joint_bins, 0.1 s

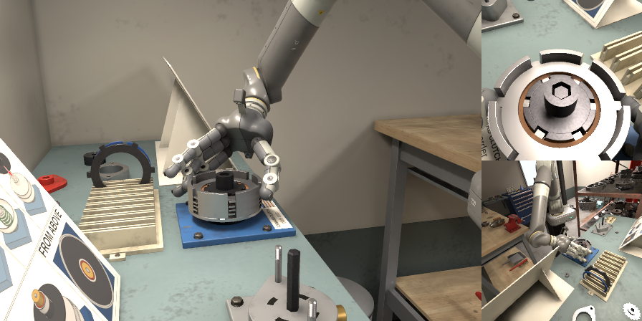R joints 19 40 -17 101 28 104 -90, 569 -72 70, 15 83 -53, 99 -17 1, 126, tips 0 -78 176, 30 96 176, 0 72 178, -30 101 174. Torso joints 690. Base. Camera 424 640 332, 16 -95 -29, -99 -16 -2

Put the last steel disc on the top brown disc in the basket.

128 128 128 128 128 128 128 218 128 127 128 128 128 128 128 130 128 128 128 128 128 128 128 128
